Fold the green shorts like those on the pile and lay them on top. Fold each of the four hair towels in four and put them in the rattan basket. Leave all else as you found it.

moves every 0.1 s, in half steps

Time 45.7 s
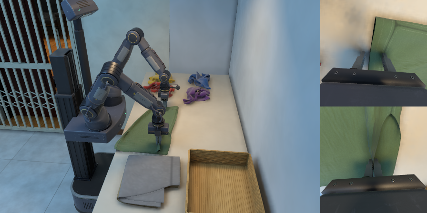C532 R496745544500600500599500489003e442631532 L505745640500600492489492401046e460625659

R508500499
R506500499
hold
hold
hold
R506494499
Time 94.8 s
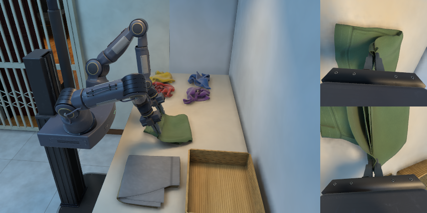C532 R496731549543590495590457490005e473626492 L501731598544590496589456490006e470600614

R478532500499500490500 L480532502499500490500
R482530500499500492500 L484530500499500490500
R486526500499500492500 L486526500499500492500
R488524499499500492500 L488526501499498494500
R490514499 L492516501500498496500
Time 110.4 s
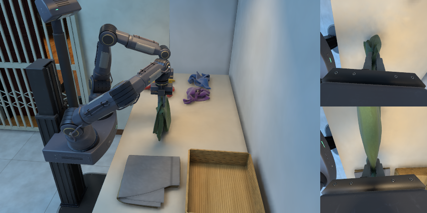C532 R500690557500600499600500493011e461633489 L503690605500600500600500493009e431603593

R485440471502504500500 L491440471500504500500e473492497
R485438471 L491438471500504500500e476494501
R485438471500504500500 L489438473500504500500e478496502
R487442473 L489442475e480496500
R490462485 L492464485500502500500
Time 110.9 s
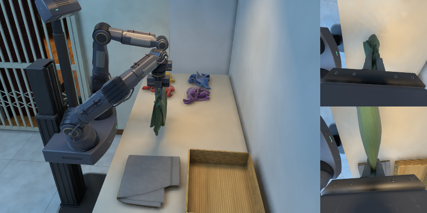C532 R497674550500600500600500490011e454627485 L501675598500600500600500490009e424602593

L497486494
R498498500
R498500500500502500500
R498498500
hold
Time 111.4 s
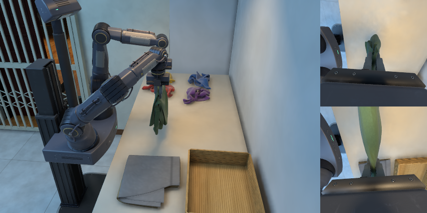C532 R496673549500600500599500490011e454626485 L501673597500600500599500490009e424602593

hold
hold
hold
hold
L498498500500500498500
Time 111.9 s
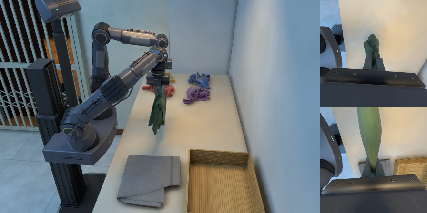C532 R496673549500600500599500490011e454626485 L501673597500600500599500490009e424602593

hold
hold
hold
hold
hold
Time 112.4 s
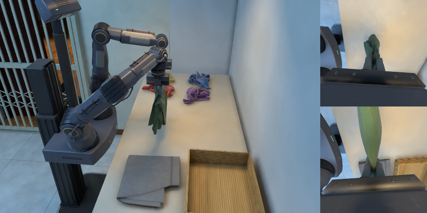C532 R496673549500600500599500490011e454626485 L501673597500600500599500490009e423601593

hold
hold
hold
hold
hold
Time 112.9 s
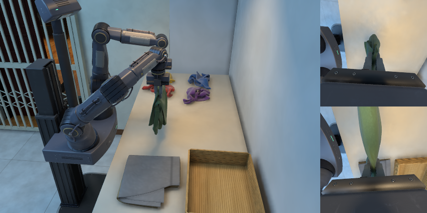C532 R496673549500600500599500490011e454626485 L501673597500600500599500490009e423601593

hold
hold
hold
hold
hold
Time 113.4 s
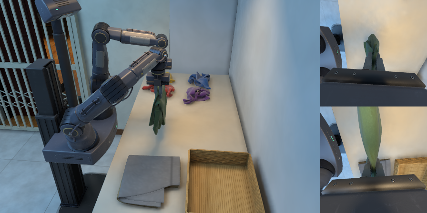C532 R496673549500600500599500490011e454626485 L501673597500600500599500490009e423601593

hold
hold
hold
hold
hold
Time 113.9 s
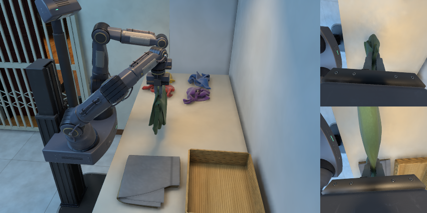C532 R496673549500600500599500490011e454626485 L501673597500600500599500490009e423601593

hold
hold
hold
B500496500
B500485500
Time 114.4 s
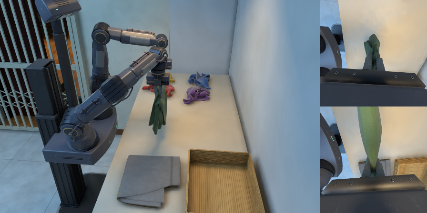C532 R496673549500600500599500490011e454626484 L501673597500600500599500490009e423601593

B500469500
B500454500
B500445500
B500443500
B500447500
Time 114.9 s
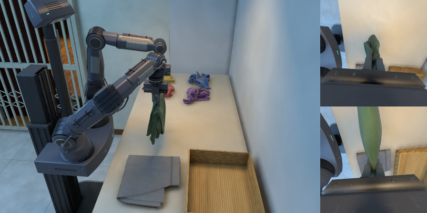C532 R494673526500600500599500490011e451626462 L498673574500600500599500490009e421601570

B500456500
B500471499
B500487499
hold
hold
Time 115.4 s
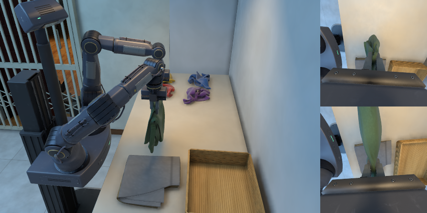C532 R492673513500600500599500490011e450626449 L497673561500600500599500490009e420601557

hold
R497498494
hold
hold
hold
hold
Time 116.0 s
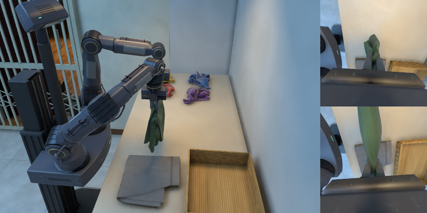C532 R492673513500600500599500490011e450626449 L497673561500600500599500490009e419601557

hold
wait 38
R505498471 L505498471
R512498444 L512498444
R514498428 L514498428
R514498428 L514498430
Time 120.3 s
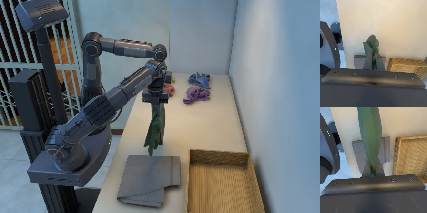C532 R495673504500600500599500489011e447626443 L499673552500600500599500490009e421603552

R514498430 L515498432
R515498432e484508464 L517498434
R515498432 L517498432
R515498432 L515498432
R515496432 L515496432
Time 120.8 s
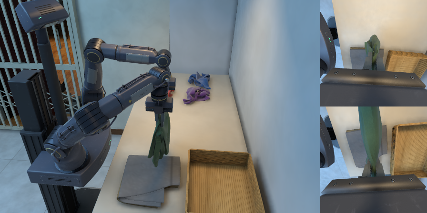C532 R499673486500600500599500490011e442627434 L504673534500600500599500490009e426607543

R515496432 L515496432
R517498434 L515498434
R517498434 L517500434
R520500441500500496500e496512480 L522500443500500498500
R525500451 L527500453500500496500
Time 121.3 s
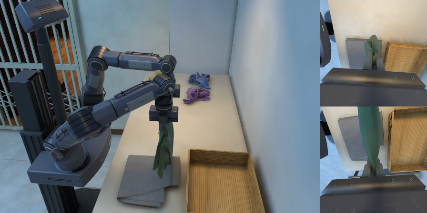C532 R504673469501600500599500490010e438628428 L509673517500600500599500490009e432614535

R530500458499500494500 L530500458499500494500
R530500458 L532502460499500494500
R528500459499500494500 L530502460497500494500
R527502457499502494500 L532502458497502494500
R528500459499502494500 L532500458499502494500
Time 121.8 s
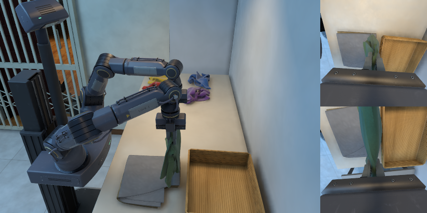C532 R512674457505600500599495489010e438631426 L517674505504600500599496490009e439621530

R528500461497500494500 L530502460499500494500
R525504475497500494500 L527504475499500494500
R521508492499500494500 L523508491499500494500
R520508500499500494500 L520508502499500494500
R518510500499500494500 L516512502499500494500
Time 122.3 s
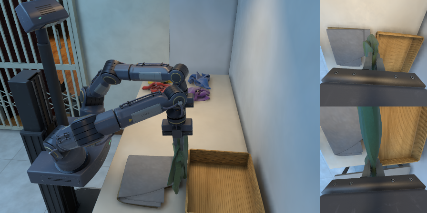C532 R518676451509600499599491489010e440633426 L524676499509600500599491489009e446627527

R506516501500500496500 L506518501499500494500e495504489
R494524503500500496500e496510484 L494526503e482498486
R486528504500500496500 L488528503500500496500e478496486
R486530504500500496500 L486528504500500496500
R489530505500500496500 L489530505500500496500
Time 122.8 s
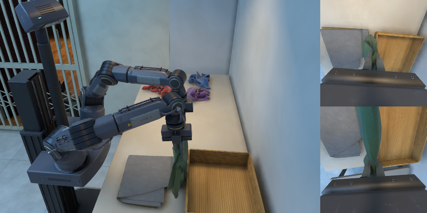C532 R518683451513599499599487489010e439634422 L524682499512599499599488490009e442626525

R486528504 L487530506500500496500
R476530505500500496500 L476532505500500496500
R466532506 L466532506499500494500
R460532506502500496500 L460532506
R462532506502500496500 L462532506500500496500
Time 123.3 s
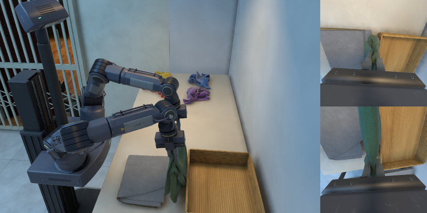C532 R512691452516599498598484489010e433633418 L518691500516599499598484490009e433623523

R462534504 L462536506
R462534504500500498500 L462534506500500496500
R462532506499500494500e472498485 L462532506499500494500
R462530506499500492500 L462530506499500492500
R462530506499500490500 L462530506499500490500
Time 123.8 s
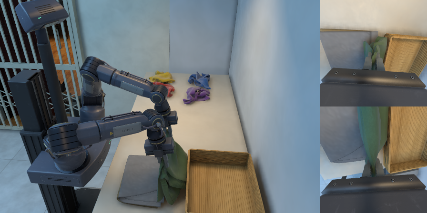C532 R503701453520598498597480489010e424632415 L508700501520598498598480490009e424620521

R462528506499500492500 L462530506499500490500
R460530506499500492500 L462530506499502490500
R462528504499500490500 L464528504499502492500
R464528506499500490500 L462530504499500492500
R464528506499500492500 L462530506499500490500
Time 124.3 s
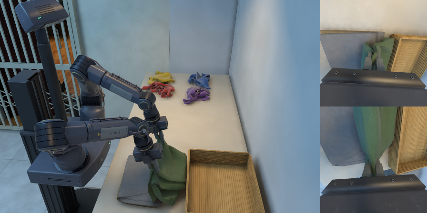C532 R493709454528596497595472490010e416628414 L499709502527596498596473490009e414618521

R462530506499500492500e475494497 L462530506499500490500
R460530506499500490500 L462530506499500490500
R462530504499500490500 L462530506499500490500
R464528504499500492500 L464528506499500492500
R476516505 L476518505
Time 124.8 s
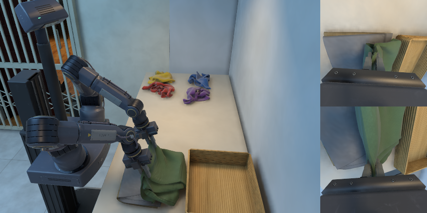C532 R484717455535594496593465490010e409625414 L490717503535594497593465490009e406618520

L490506503500500498500
Le495504494
hold
hold
hold
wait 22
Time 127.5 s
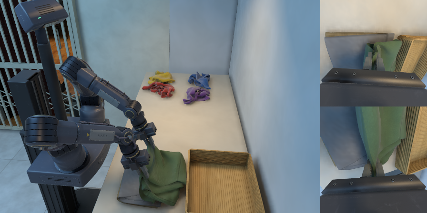C532 R483718455535593496593464490010e409625415 L489718503536593497593464490009e405619519

Le509492509
Le523480526
Le532474537
Le535474540
Le534478538
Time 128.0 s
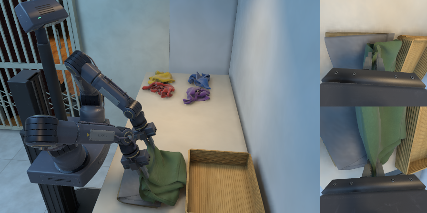C532 R483718455535593496593464490010e409625415 L489718503536593497593464490009e410614526

Le534480536
Le532484537
R494502503500500498500 L494502503e525488529
R482510502500500496500 L482510502500500496500e503496510
R470518501499500492500 L470518503499500492500
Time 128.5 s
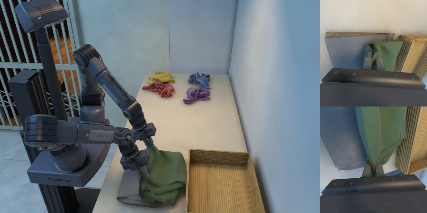C532 R482719455537593496592463490010e408625415 L488719503536593496593463490009e416610533

R464524502499500490500 L464524502499500490500
R464524504499500490500 L464524504499500490500
R466524504499500492500 L466524504499500492500
R466522504499500492500e491506491 L466524504499500492500
R464524502499500492500 L466524504499500490500
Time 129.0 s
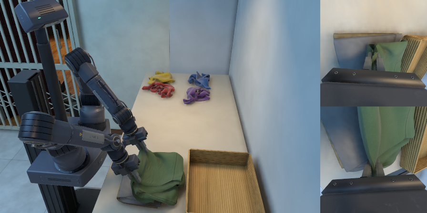C532 R474725455544590495589456490010e405623415 L479725503543590496589456490009e408612527

R466522504499500492500 L466524504499500492500
R470518503 L470520503
R476516505 L476516505
R476516505 L476514505
R476514505 L476514505
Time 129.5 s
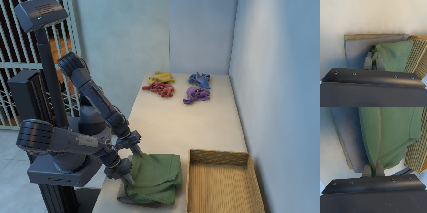C532 R467731456547588495588453490010e405627411 L472730504546588495588453491009e401615523

R476514503 L476514505500500498500
R478512504 L480514504
R486506504 L488508503
hold
hold
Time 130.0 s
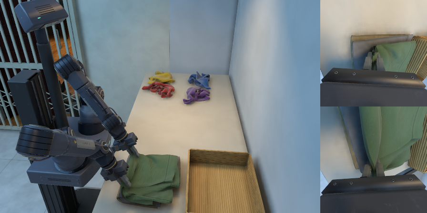C532 R463733456547588495588453490010e405630409 L469733504547588495588453491009e398617521

hold
R488502503500500504500 L486502502500500504500
R478506504501500508526 L478506502501500508527
R480504504 L482504504
hold
hold
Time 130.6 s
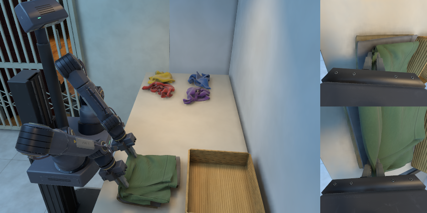C532 R460734457544590495589456490017e405629410 L466734505544590496589456490015e399616522

L498500502
hold
hold
R496500502500500502500 L496498502500500502500
R494500503500500504500 L494498503500500504500
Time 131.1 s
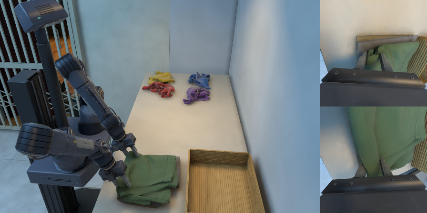C532 R460734457543590495590457490036e405629410 L465734505543590496589456490036e399616522

R492498503500500504500 L492500501498500504500
R490498503501500506500 L490500501499500506500
R480496502501500510500 L480496504501500510500
R474494503501500512500 L474494505501500512500e515482525
R468492505502498514500 L468494505502500514500
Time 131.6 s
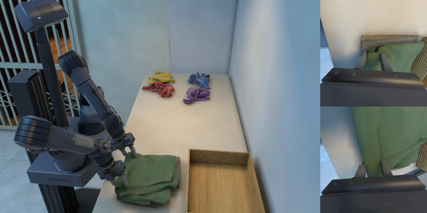C532 R456734457537593496592463490036e403624414 L462734505537593496592463490036e402613526

R468494505502500514500 L468494505502500514500
R468494504502500514500 L468492504502500514500
R470492503502500516500 L470490503502500516500
R480478500500500522500e481476526 L480478504502500522500
R492462501501500528500e480480522 L488464503503500528500
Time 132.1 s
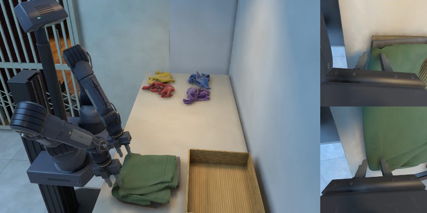C532 R449731457523597497597477490036e398617421 L455731506523597498597477490036e407609533

R496452504504500532500 L496452502502500532500
R495448507504500534512 L496448502502500534504
R509444509505510526500 L514448515503510526500
R531440511504524514524 L536452530503524512508
R548440513500534504500 L551454543500534502500
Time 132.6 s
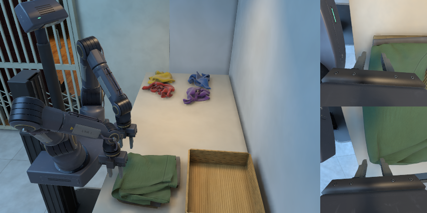C532 R452718458500600500598500482041e397615424 L458719508500600500598500482044e418604547

R552440512500536500532 L553456546500536500504
R554440512500536500500 L556456548500536500500
R552440512500536500515 L555456546500536500504
R552440512500536500500 L555456546500536500500
R552438512500536500512 L553454546500536500504
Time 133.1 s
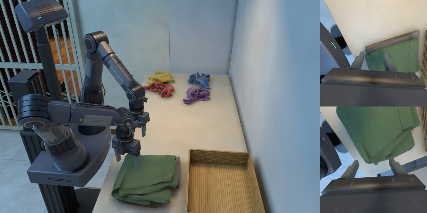C532 R466702461500600500587500451085e403614426 L473707520500600500587500451052e424602561

R551440510500536500500e534508496 L553456544502536498500
R551440510500536500513e538510496 L553454546502536498504
R551440510500536498500e540510500 L553456546500536500500
R554438512498536498500 L555454546500536500500
R537458510500526500500 L538470532500526500500
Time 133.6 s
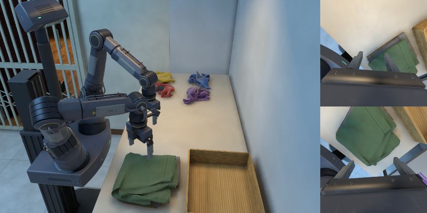C532 R480686464500600500567500426110e412616426 L487696532500600500567500426060e428602570

R515480504500512500500 L516486514
hold
L496498500
R498500502
hold
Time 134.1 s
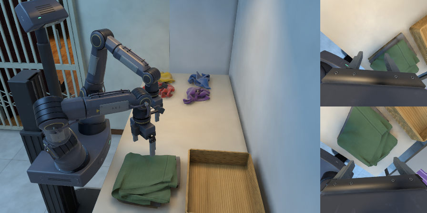C532 R482684464500600500563500422110e414616426 L489694533500600500563500422060e428602571

B500501500
B500505500
B500511500
B500519500
B500527500
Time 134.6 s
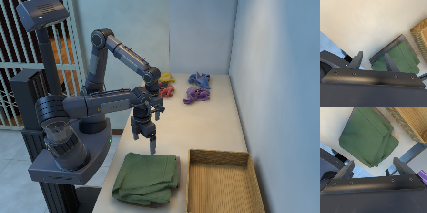C532 R482684468500600501563500422110e414616430 L489694537500600500563500422060e429602575

B500535500
B500542500
B500547500
B500553501
B500558501
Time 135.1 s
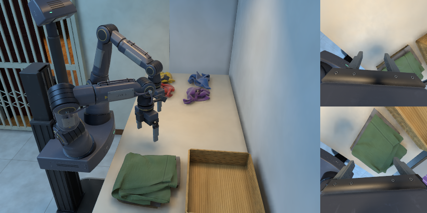C532 R485684490500600500563500422110e417616452 L492694559500600500563500422060e431602597

B500564500
B500567500
B500570500
B500573501
B500574501
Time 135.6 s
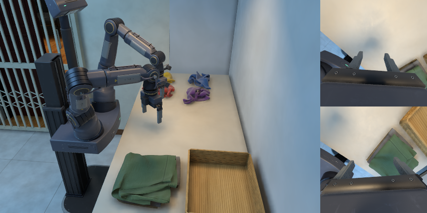C532 R489684525500600500563500422110e421616487 L496694594500600500563500423060e435602632

B500576501
B500577500
B500575500
B500573500
B500570501
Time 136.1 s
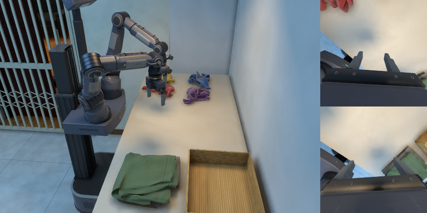C532 R493684564500600500563500422110e425616526 L500694634500600500563500423060e439602670

B500569501
B500564500
B500560500
B500555500
B500550501
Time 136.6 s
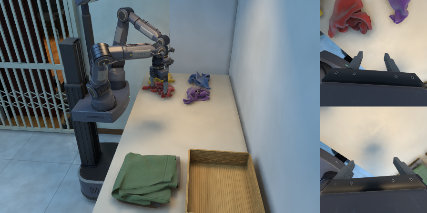C532 R497684597500600500563500422110e429616559 L503694666500600500563500423060e443602704

B500543500
B500538500
B500530500
B500522500
B500515500
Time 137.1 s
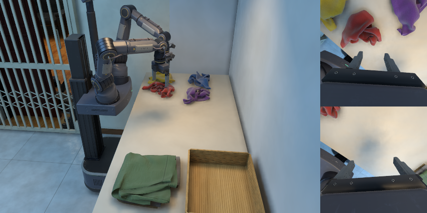C532 R499684615500600500563500422110e431616577 L505694685500600500563500423060e444602721

B500508500
hold
hold
hold
hold
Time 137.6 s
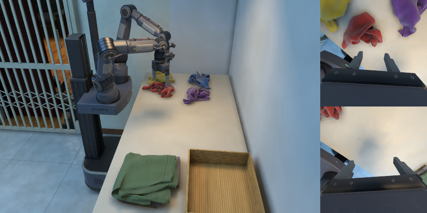C532 R499684617500600500563500422110e431616579 L505694686500600500563500423060e445602723

hold
R496504519504488498500 L499482512500486500508
R496508537509478493500 L501466524500472500517
R495510547513472491500 L501458530500466500500
R495510547513472491500 L499458530500466500519
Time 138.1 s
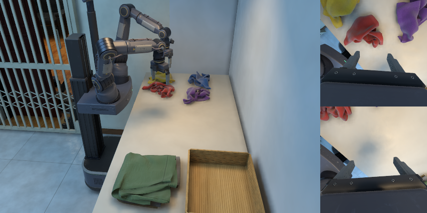C532 R498686624504600507574502433110e431617578 L506688691500600500576500435084e442601726

R495510545513472493500 L501460528500466500500
R495510545513472493500 L503458530500464500508
R495508545511472493500 L501460528500466500500
R495510545513472491500e514518484 L501458530500464500508
R495510545513472491500 L501458528500466500500
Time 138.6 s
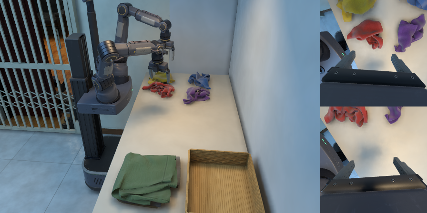C532 R498689635508598520589502454110e432619575 L507677698500600500593500463102e438600730

R495510543513472491500 L501460528500466500508
R495508545511472493500 L499460528500466500500
R493508543511474493500 L499462528502468500500
R495504529508482495500 L500474518500480500500
L499490506500492500500
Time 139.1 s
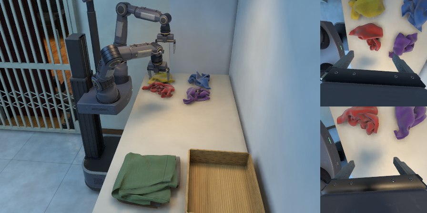C532 R497691644508595530596500473110e437624572 L507669704500600500599500486110e435600734

hold
R498500500 L498500500
hold
hold
B500496500
B500485500
